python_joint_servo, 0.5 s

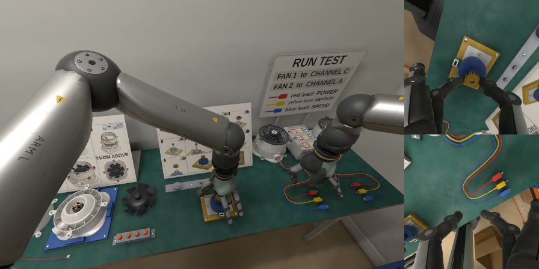R joints 125 60 -134 115 -72 9 -110, 457 -365 132, -1 -1 -100, -34 -94 1, 34, tips 0 -27 145, 23 102 129, 0 25 147, -23 102 129. L joints 108 -4 -118 100 -58 13 44, 430 -68 82, 0 0 -100, 86 51 -1, 22, tips 0 21 144, 23 -90 140, 0 -18 147, -23 -89 140. Torso joints 722. Base. Camera 138 -3 655, 74 0 -68, 0 -100 0
right.servo_j([2.175, 1.050, -2.343, 2.013, -1.251, 0.156, -1.920])
right.gripper.move(0.034)
right.move_thumb(0.000, -0.027, 0.145)
right.move_index(0.023, 0.102, 0.129)
right.move_middle(0.000, 0.025, 0.147)
right.move_ring(-0.023, 0.102, 0.129)
left.servo_j([1.887, -0.065, -2.063, 1.750, -1.008, 0.223, 0.765])
left.gripper.move(0.022)
left.move_thumb(0.000, 0.021, 0.144)
left.move_index(0.023, -0.090, 0.140)
left.move_middle(0.000, -0.018, 0.147)
left.move_ring(-0.023, -0.089, 0.140)
torso.move(0.722)
base.move(0.000, 0.000, 0.000)

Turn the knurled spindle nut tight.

right.servo_j([2.177, 1.049, -2.342, 2.012, -1.253, 0.159, -1.920])
left.servo_j([2.027, -0.145, -2.223, 1.777, -0.784, 0.316, -0.279])
left.gripper.move(0.007)
left.move_thumb(0.000, -0.009, 0.129)
left.move_index(0.023, -0.088, 0.141)
left.move_middle(0.000, 0.025, 0.119)
left.move_ring(-0.023, -0.084, 0.143)
torso.move(0.721)
